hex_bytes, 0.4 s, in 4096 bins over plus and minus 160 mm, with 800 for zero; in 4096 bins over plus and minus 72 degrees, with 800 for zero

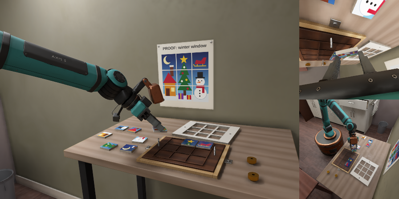R 18 249 742, 68 72 10, -15 0 99, 47. Camera 326, -1 20 98, 100 6 0

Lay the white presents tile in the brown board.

7BA5E68466CF8166B8A02
